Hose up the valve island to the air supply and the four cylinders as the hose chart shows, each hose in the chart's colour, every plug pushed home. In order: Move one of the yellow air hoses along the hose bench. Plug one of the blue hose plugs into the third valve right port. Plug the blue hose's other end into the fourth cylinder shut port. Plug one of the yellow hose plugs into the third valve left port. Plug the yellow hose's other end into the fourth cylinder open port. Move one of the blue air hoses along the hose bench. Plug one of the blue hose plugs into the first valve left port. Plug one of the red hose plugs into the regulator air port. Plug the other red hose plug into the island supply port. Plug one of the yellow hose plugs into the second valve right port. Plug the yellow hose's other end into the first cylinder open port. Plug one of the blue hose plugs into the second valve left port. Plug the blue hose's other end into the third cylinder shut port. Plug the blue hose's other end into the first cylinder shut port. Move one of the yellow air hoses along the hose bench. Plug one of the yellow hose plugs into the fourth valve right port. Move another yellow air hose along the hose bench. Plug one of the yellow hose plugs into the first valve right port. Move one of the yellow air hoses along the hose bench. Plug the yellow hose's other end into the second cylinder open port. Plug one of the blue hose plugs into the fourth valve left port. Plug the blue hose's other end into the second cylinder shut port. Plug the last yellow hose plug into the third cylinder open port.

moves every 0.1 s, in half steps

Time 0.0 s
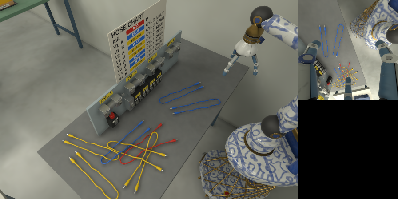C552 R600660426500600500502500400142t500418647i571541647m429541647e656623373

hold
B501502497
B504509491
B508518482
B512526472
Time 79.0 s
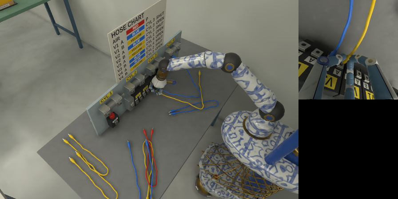C552 R505743459483598513446502416006t500485646i508507643m497508643e590657428

hold
R496498502
R502498498
R506498496
R510496492
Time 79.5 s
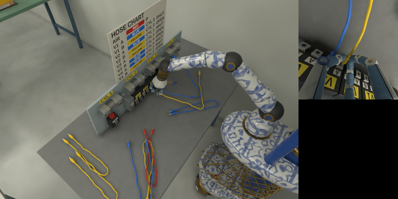C552 R506742459482597514446502416006t500486646i507507643m497508643e591655428

R510494492t500517491i484489488m512487489
R510496494t500515492i486490490m511488491
R506498496
Rt500516492
hold
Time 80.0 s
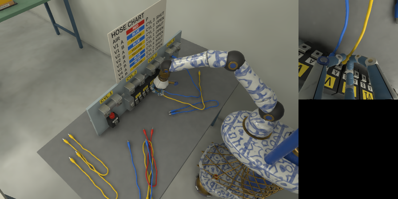C552 R508742457482597514446502416006t500485646i507507644m496508643e593653427

hold
R502502504502506504500
R500506506504512508500
R496506506
R492506504
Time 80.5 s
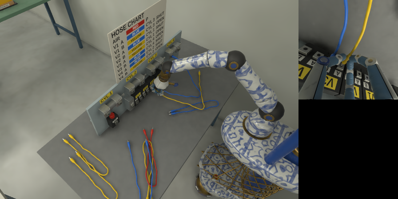C552 R507743458479596516442501419006t500485646i507507644m496508643e593652426

R490506504
R490504502
R494504502
R494502504
R496498504
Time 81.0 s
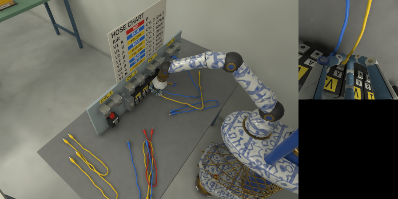C552 R505744459479596516442501419006t500485646i508507644m496508643e591655427

R498496502500502502500
R496494502502502502500t500518490i483488488m514486488
R496494504502500502500t500520488i481487485m516485485
R496494504502500504500t500523486i478485482m518483482
R496494504m518483483
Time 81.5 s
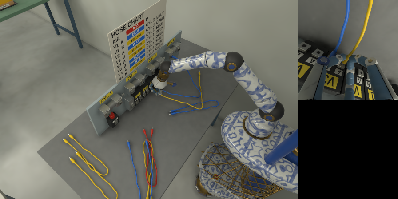C552 R505743460478596518441501419006t500486646i507506643m497508643e591654426

Rt500522487
hold
hold
R496496504502498502500
R494496506502496502500
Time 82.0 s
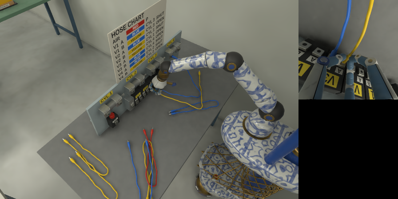C552 R504743460477596518442501419006t500486646i507506643m497508643e591654427

R490498508
R488498510
R486498512502500502500
R486498512
R488498508
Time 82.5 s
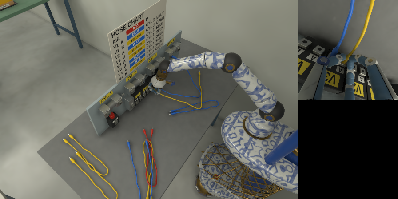C552 R503743461477596518442501418006t500486646i508506643m498508643e590656427

hold
R496498504
R502498500
R502498500
hold
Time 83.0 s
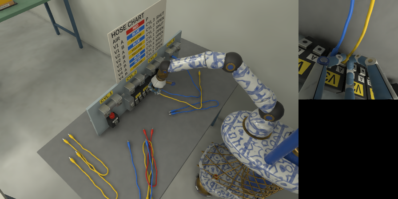C552 R503742461476595518442501418006t500486646i508506643m497508643e591655427

hold
Rt500512494i488492492m510491492
Rt500499500i499500500m501500500
R500498500i501500500m499500500
R500498498t500499500i501500500m499501500
R504492496t500499499i501500499m499501499
R508486494t500498500i502501500m498501500
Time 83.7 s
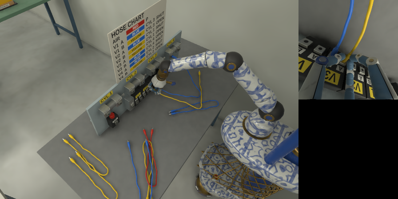C552 R503741461476595519442501418010t500483646i510507644m495509643e591654427

R514482490t500495500i505503501m491503501
R520480486t500496501i507503502m489502503
R520476484i506502502m490501502
R520480484500500498500i505501502m494500502
R516486486i503501501m496500501
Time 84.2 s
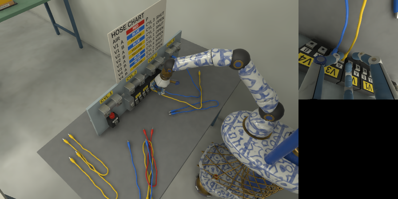C552 R508736457476595519442502418025t500479647i518510646m483511646e596648424

R512490490
R508494494
hold
R500500500
hold
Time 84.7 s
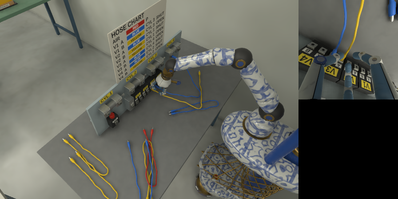C552 R510735456477595519442502418027t500478647i519511647m481511647e597646423

B500499500
B501491500
B502477500
B502466500
B502465500
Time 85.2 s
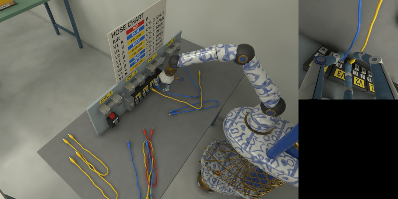C552 R516735465477595519442502418027t500478647i519511647m481511647e602646430

B502472500
B502486500
hold
hold
hold
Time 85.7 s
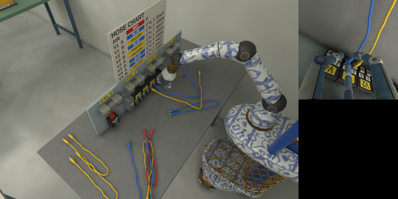C552 R518735469477595519442502418027t500478647i519511647m481511647e606646437

hold
hold
hold
hold
R506490504498504500500t500498500i502501500m498501500
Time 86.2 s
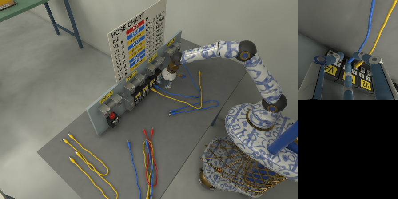C552 R519735470477596518442502419027t500478647i519511647m481511647e606646437

R516476510496508500500t500496500i504502500m496502500
R528458518494514500500t500496500
R540442528492520498500
R554426536490528498500
R564416544488532498500
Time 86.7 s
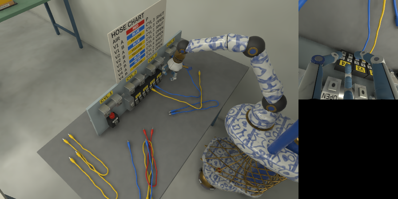C552 R529720476480597516428496431036t500474647i522513647m478513647e614641437

R576422552486534496500
R584436558486538494500
R590460562486538494500
R596486564488538494500
R596518566488538494500
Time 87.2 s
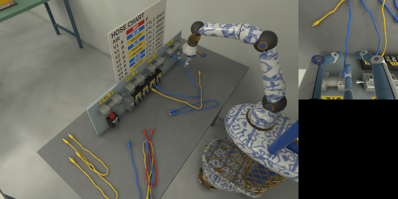C552 R554709493488599510408493461036t500474647i523513647m477513647e625635439

R592544564490538494500
R586568558490538494500
R580580552490538494500
R572590548492536492500
R566594544492534492500
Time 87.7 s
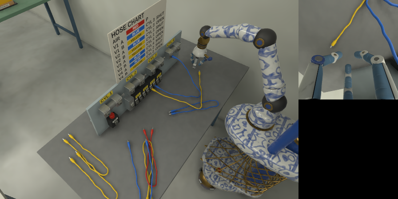C552 R576730507496600503400496496036t500474647i523513647m477513647e629638447

R556590536494530494500
R546582530496524494500
R532566520498516496500
R520550512500510498500
R510532506
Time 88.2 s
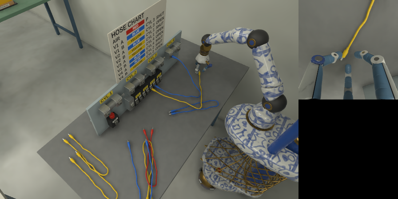C552 R586749513500600499401500514036t500474647i523513647m477513647e627645456

R502518502
R498508500
hold
hold
hold
R502508500
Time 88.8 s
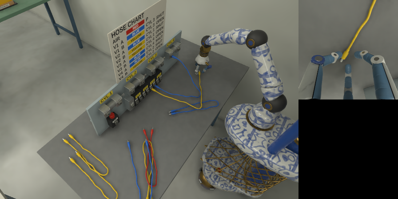C552 R586751514500600500401500513036t500474647i523513647m477513647e626646457

R504516500
R504524500
R504526500
R502522500
R500514500
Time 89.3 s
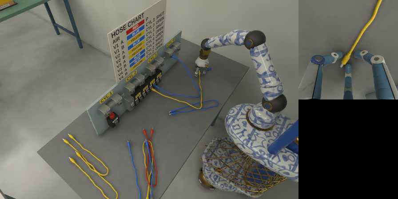C552 R587756514500600500401500513035t500474647i523513647m478513646e625647459

R500510500
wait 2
Rt500504500i496498500m503498500
R500508500
Rt500505500m504498500
Rt500504500i496498500m503498500
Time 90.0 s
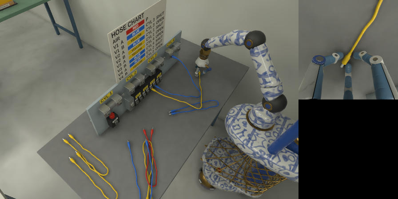C552 R587756514500600500401500513029t500477646i519512646m480511646e625648459

Rt500504500i497498500m503498500
Rt500504500i497498500m503498500
Rt500504500i497498500m503498500
Rt500504501i497498501m503498501
R498510500t500504500i497498500m503498500
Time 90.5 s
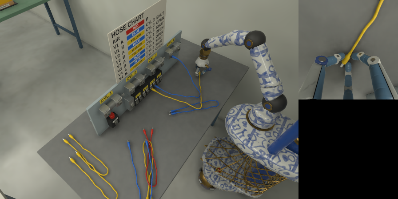C552 R587756514500600500401500513020t500482647i515509646m484509646e625648459

R498514500t500499500i496498500m499500500
R496516500i496497500
R496516500i496498500
R498516500t500504499i496498498m504498498
Rt500514495i485492491m516491492
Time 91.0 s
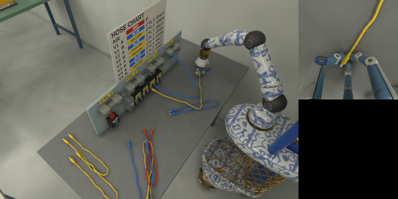C552 R587756514500600500401500513017t500481646i511506646m484509646e625648459

Rt500522489i476486482m525486483
Rt500523487i475484479m524486482
Ri478484481m518487485
Rt500522488m518487486
R496510500
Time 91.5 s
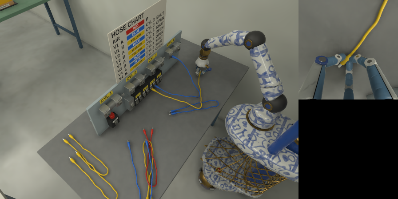C552 R587757514501600500401501513006t500484645i506507644m494506642e625648459

R496502500
R496492500
R496484500
R500474500t500517492i484488488m512490491
R500470500t500515493i486489490m510491493
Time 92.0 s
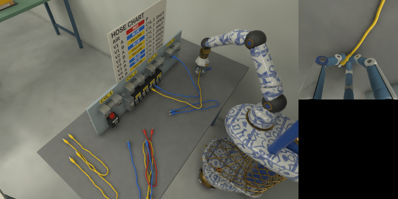C552 R586753514500600500401500513006t500484645i506507644m494506642e626646458

R500470500
R500472500i486488489
R500480500
hold
hold
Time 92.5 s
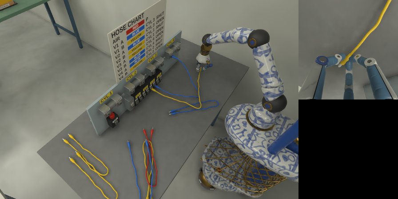C552 R586748514500600500401500513007t500483646i506507644m494506642e627644456

R500500500
hold
R500496500
R498490500500496500500
R492478500500490502500
R486466500502482502500
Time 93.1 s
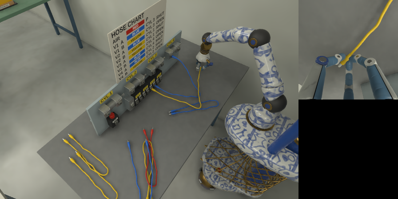C552 R585744514499600500400499508007t500483646i506507644m494506642e628644455

R480452500502470502500
R472442498502458502500
R464434500504450504500
R458430500506442504500t500517491i485488488m512490491
R454428500506438504500t500519489i482486485m514489488
